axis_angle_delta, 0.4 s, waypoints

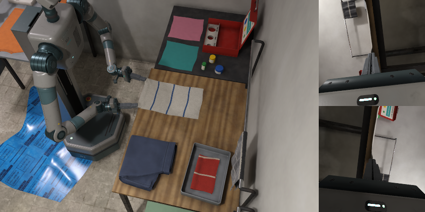R 497 -108 805, 98 20 7, -7 0 100, 2. L 497 116 805, 98 -20 7, 7 0 -100, 2. Base. Camera 920 -1101 2436, -14 53 -84, 97 22 -2

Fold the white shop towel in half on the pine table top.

right position: 0.3 0.0 2.5; rotation: 0.01 1.00 -0.01 15.9; gripper: 0.0
left position: 0.3 0.0 2.4; rotation: -0.02 1.00 0.00 16.0; gripper: 0.0
base: 0.0 0.0 0.0
